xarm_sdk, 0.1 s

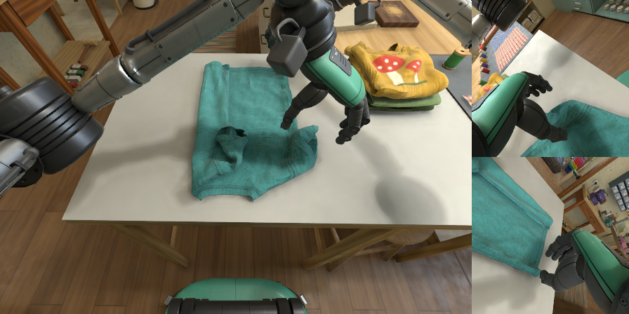R 663 -121 928, 22 6 -97, 13 99 9, 28, tips 16 27 124, 21 69 125, 4 70 125, -13 72 122, -28 74 109. L 400 -136 946, 2 7 -100, 23 97 7, 82, tips 15 2 124, 21 -91 125, 4 -97 125, -12 -96 121, -28 -98 106. Base. Head 0 46. Camera 158 0 1228, 55 0 -83, 0 -100 0
right.set_servo_cartesian([663.3, -121.4, 927.7, 174.7, 12.1, 171.2])
right.set_gripper_position(248)
right.move_thumb(15.6, 26.6, 123.6)
right.move_index(20.8, 69.1, 124.8)
right.move_middle(4.0, 70.2, 124.8)
right.move_ring(-12.7, 71.7, 121.6)
right.move_little(-27.8, 73.7, 108.9)
left.set_servo_cartesian([400.0, -135.7, 945.9, 176.0, 0.3, 166.7])
left.set_gripper_position(723)
left.move_thumb(15.2, 2.5, 124.5)
left.move_index(21.2, -91.4, 125.5)
left.move_middle(4.3, -96.9, 125.4)
left.move_ring(-12.4, -96.5, 121.3)
left.move_little(-27.8, -97.9, 105.7)
base.move(0.0, 0.0, 0.0)
head.move(-0.1, 45.9)

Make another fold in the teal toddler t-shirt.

right.set_servo_cartesian([662.6, -121.5, 924.2, 174.7, 12.1, 171.2])
right.set_gripper_position(238)
right.move_thumb(14.6, 22.6, 124.6)
right.move_index(20.8, 71.1, 125.8)
right.move_middle(4.0, 71.2, 125.8)
right.move_ring(-12.7, 71.6, 121.6)
right.move_little(-27.7, 73.5, 108.9)
left.set_servo_cartesian([397.3, -135.8, 941.5, 176.0, 0.3, 165.7])
left.set_gripper_position(560)
left.move_thumb(15.2, -8.5, 124.5)
left.move_index(21.2, -80.4, 125.5)
left.move_middle(4.3, -84.9, 125.4)
left.move_ring(-12.4, -83.5, 121.3)
left.move_little(-27.8, -88.9, 108.7)
base.move(-0.1, 0.0, 0.0)
